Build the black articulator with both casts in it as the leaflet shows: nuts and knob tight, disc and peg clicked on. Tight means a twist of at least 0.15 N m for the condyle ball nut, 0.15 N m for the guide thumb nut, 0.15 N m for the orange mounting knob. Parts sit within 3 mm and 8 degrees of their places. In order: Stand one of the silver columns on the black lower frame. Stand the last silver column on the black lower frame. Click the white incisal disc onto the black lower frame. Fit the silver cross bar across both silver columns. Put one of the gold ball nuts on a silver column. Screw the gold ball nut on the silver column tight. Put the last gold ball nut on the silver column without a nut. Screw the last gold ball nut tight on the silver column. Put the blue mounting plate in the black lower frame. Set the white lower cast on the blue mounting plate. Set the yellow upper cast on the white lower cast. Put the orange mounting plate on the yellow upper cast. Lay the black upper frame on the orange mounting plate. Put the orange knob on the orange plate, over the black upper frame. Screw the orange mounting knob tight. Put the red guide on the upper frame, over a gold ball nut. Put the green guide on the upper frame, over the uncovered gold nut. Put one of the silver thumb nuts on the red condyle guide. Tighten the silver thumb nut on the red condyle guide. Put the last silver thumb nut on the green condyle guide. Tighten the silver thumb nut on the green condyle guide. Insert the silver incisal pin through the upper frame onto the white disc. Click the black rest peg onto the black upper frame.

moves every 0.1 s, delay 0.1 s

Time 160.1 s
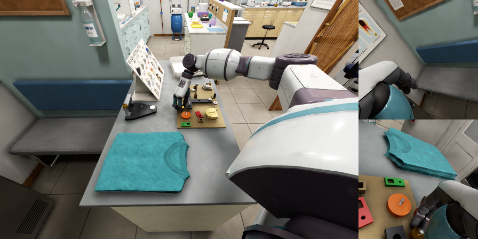C545 R507637409500600500438500421022t522534653i534577654m509576655e603559364 L363527300500600501573501432119t522514652i530370654m506370654e359546197 E453545

Ri500495500
Rt500502500i500499500m500498500
Rt500506499i499498499m500496499
Rt500510498i499496498m500495498
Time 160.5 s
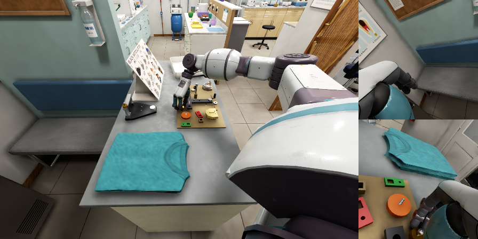C545 R507637409500600500438500421022t522533653i534574655m509577655e603559364 L363527300500600501573501432119t522514652i530370654m506370654e359546197 E453545

Rt501511498i499494498m500495498
hold
Rt500507499
hold
Ri499495499
Rm499497499
hold
R499495501
R499486501
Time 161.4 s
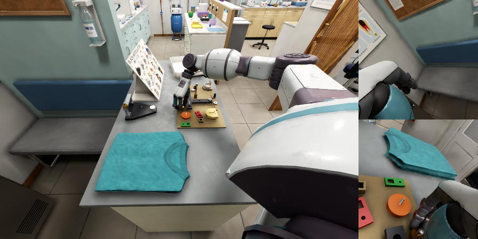C545 R507637409500600500438500421018t522536653i534573655m509574654e603559364 L363527300500600501573501432119t522514652i530370654m506370654e359546197 E453545

R491477501500502500500t500508498i499495498e498492502
R478474502500507500500t501509498i499494498m500496499
R463475503500511500500t501508498i499495498m500497499
R454480504500514500500
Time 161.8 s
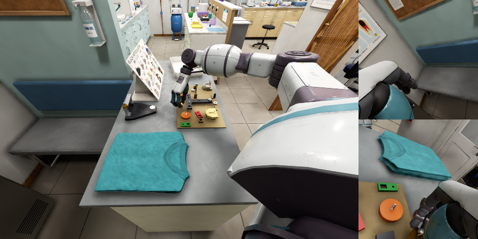C545 R503630410500600500435500424017t521536653i534573655m508574654e602558365 L363527300500600501573501432119t522514652i530370654m506370654e359546197 E453545

R449482506500516500500t501509497m500496498
R447484506500516500500t501510497i499495498
R447485505500516501500t501511497i499494498m500495498e473501510
R447485505501516501500
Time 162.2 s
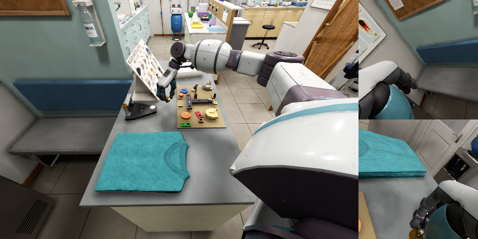C546 R484623412501600500421501439017t521536653i534573654m509574654e592560369 L363527300500600501573500432119t522514652i530370654m506370654e359546196 E453545

R447484505501517501500
R447485504501517501500
R447486505501516501500
R447486506501516501500e468497508
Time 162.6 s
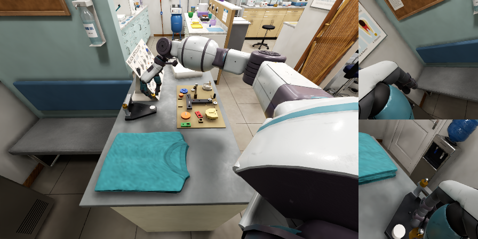C545 R462617414501600499409501459017t521536653i534573654m509574654e580560373 L363527300500600501573501432119t522514652i530370654m506370654e359546197 E453545

R447487505501516501500e467495507
R449487505501516501500e467495506
R454491504501514501500
R461497504501512501500
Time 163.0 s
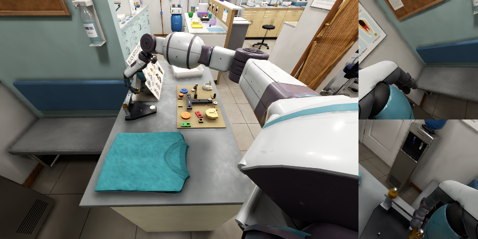C546 R441611415501600499402501480017t521536653i534573654m509574654e566559375 L363527300500600501573501432119t522514652i530370654m506370654e359546196 E453545

R471503503501509500500
R482509502
R492510501
R498506501501500501500
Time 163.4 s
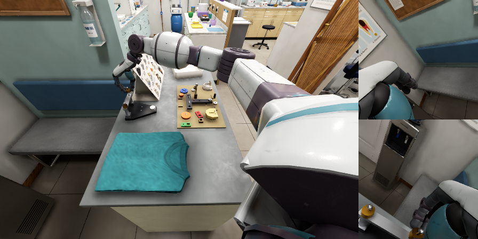C545 R428612417501600499400501492017t521536653i534573654m509574654e556559376 L363527300500600501573501432119t522514652i530370654m506370654e359546196 E453545

hold
R501500500
hold
hold
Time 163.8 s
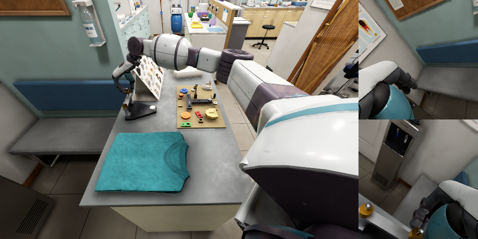C545 R427613417500600500400500492017t521536653i534573654m509574654e556560376 L363527300500600501573501432119t522514652i530370654m506370654e359546196 E453545

hold
hold
R501500501
hold
hold
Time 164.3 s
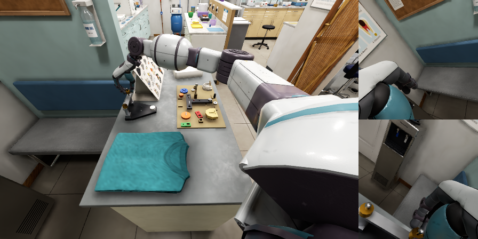C545 R428613417500600500400500492017t521536653i534573654m509574654e556560376 L363527300500600501573501432119t522514652i530370654m506370654e359546196 E453545

hold
R499501499
R499503498
R498504498
R499504499
R500503500
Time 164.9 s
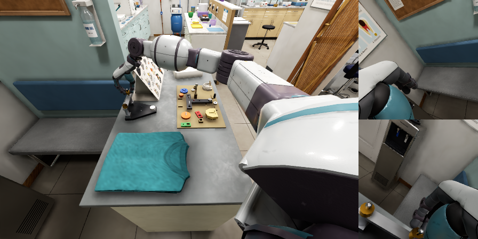C545 R427614417500600500400500492017t521536653i534573654m509574654e556561376 L363527300500600501573501432119t522514652i530370654m506370654e359546196 E453545

R500503500
R500502500
R500504500
R500505500
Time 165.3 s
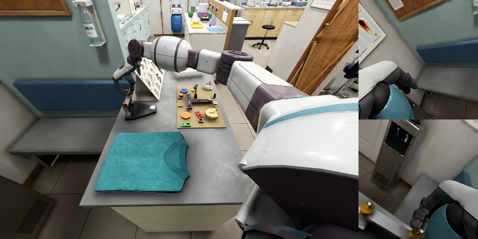C545 R427616416500600500400500492017t521536653i534573654m509574654e556561376 L363527300500600501573501432119t522514652i530370654m506370654e359546196 E453545

hold
R500502500
hold
hold
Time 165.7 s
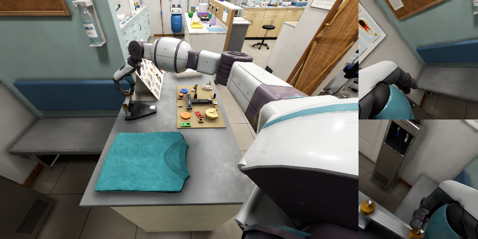C545 R427617417500600500400500492017t521536653i534573654m509574654e556562376 L363527300500600501573501432119t522514652i530370654m506370654e359546197 E453545

R500500500
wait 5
R500500500500510500500t502513497i498494498m500495498
R500500501500521500500t502517495i498492497m500493497
R501500501501531500500t502518495i498491497m500492497
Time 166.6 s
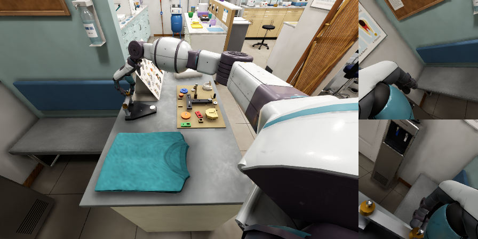C545 R427617416500600500400500496017t521536653i534573654m509574654e556562376 L363527300500600501573501432119t522514652i530370654m506370654e359546196 E453545

R501500500501535500500
R500500500501537501500
R500500501500538501500
R500500501501539500500
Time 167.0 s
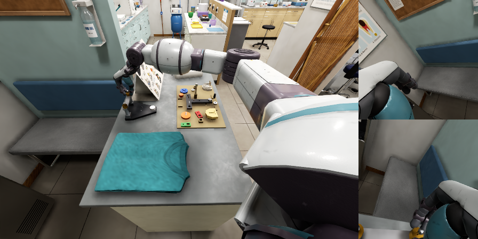C545 R427617417500600500409501541016t521537653i534573654m509573654e561560376 L363527300500600501573501432119t522514652i530370654m506370654e359546197 E453545

R500500500501541500500
R500500500501545500500
R500500501500550499500
R500500500500553499500e455505500
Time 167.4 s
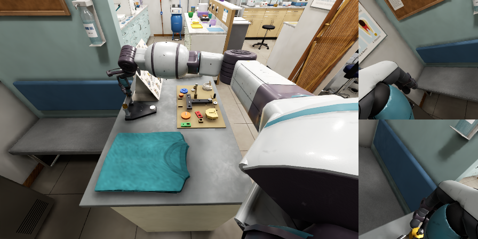C545 R428617417499600499446500584016t521537653i534573654m509573654e558561376 L363527300500600501573501432119t522514652i530370654m506370654e359546197 E453545

R500500500501553499500
R500499500501553498500e444505496
R500500500500554498500
R500500499500554498500e439504490
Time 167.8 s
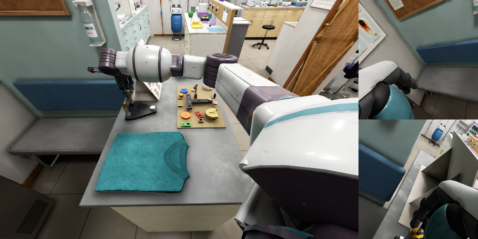C545 R428617417498600499516501599016t521536653i533572654m509573654e540564375 L363527300500600501573501432119t522514652i530370654m506370654e359546197 E453545

R500500498500550498500e445491490
R500500499500540498500e456480493
R500499499500528498500e469477495
R500500499500514498500
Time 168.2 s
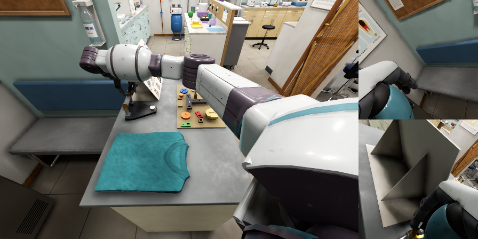C545 R428617417498600500575501566016t521536653i533572654m509573654e520562372 L363527300500600501573501432119t522514652i530370654m506370654e359546196 E453545

R500499500499505499500
hold
hold
hold
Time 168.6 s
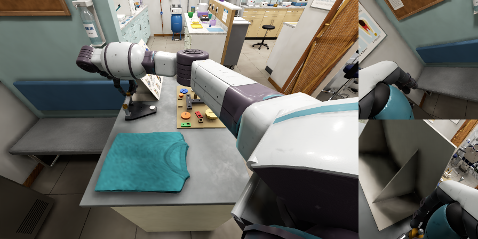C545 R428617417500600500583500556016t521536653i533572654m509573654e515559371 L363528300500600501573500432119t522514652i530370654m506370654e359546196 E453545

hold
hold
R500499499
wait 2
R499499499t502516496i499493498m499493497e500494501
Rt501507499i500497499m500497499e500491501
